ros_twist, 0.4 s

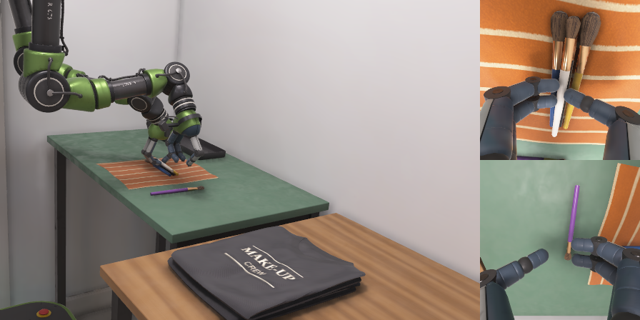R 402 -313 94, 0 0 -100, -10 100 0, 28, tips 0 -23 129, 12 22 131, -12 22 131. L 458 -80 16, 0 0 -100, 100 -3 0, 6, tips 0 13 128, 12 -9 130, -12 -10 130. Base. Camera -342 -1498 534, 60 75 -28, 80 -60 10

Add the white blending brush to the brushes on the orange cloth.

right_twist: {linear: {x: 0.002, y: 0.031, z: -0.021}, angular: {x: 0.00, y: 0.00, z: -0.21}}
right_gripper: {position: 0.028}
right_thumb: {thumb_x: 0.000, thumb_y: 0.000, thumb_z: 0.000}
right_index: {index_x: 0.000, index_y: 0.000, index_z: 0.000}
right_middle: {middle_x: 0.000, middle_y: 0.000, middle_z: 0.000}
left_twist: {linear: {x: -0.007, y: 0.040, z: 0.128}, angular: {x: 0.00, y: 0.00, z: 0.22}}
left_gripper: {position: 0.026}
left_thumb: {thumb_x: 0.000, thumb_y: 0.020, thumb_z: 0.004}
left_index: {index_x: 0.000, index_y: -0.029, index_z: 0.001}
left_middle: {middle_x: 0.000, middle_y: -0.026, middle_z: 0.001}
cmd_vel: {linear: {x: 0.000, y: 0.000}, angular: {z: 0.000}}
